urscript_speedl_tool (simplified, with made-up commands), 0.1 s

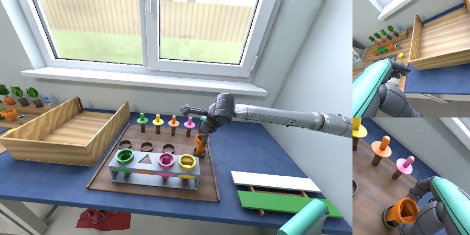R 132 350 418, 0 100 1, 8 -1 100, 47, tips 15 13 124, 24 75 125, 6 76 125, -10 40 63, -21 40 57. L -474 192 172, 0 100 0, 43 0 -91, 96, tips 15 12 123, 21 -106 124, 4 -106 125, -13 -107 122, -28 -104 102. Base. Head -25 24. Camera 452, 3 52 85, 100 -6 0

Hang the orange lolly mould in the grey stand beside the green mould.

right: speedl(in_tool([0.009, 0.007, -0.177, 0.00, 0.00, 0.37]), a=5)
right: rq_move(171)
right: set_thumb([0.000, 0.000, 0.000])
right: set_index([0.000, 0.000, 0.000])
right: set_middle([0.000, 0.000, 0.000])
right: set_ring([0.000, 0.000, -0.015])
right: set_little([-0.004, -0.001, -0.016])
left: speedl(in_tool([0.000, 0.000, 0.000, 0.00, 0.00, 0.00]), a=5)
left: rq_move(0)
left: set_thumb([0.000, 0.000, 0.000])
left: set_index([0.000, 0.000, 0.000])
left: set_middle([0.000, 0.000, 0.000])
left: set_ring([0.000, 0.000, 0.000])
left: set_little([0.000, 0.000, 0.000])
set_base([0.000, 0.000, 0.00])
set_head([0.00, 0.00])
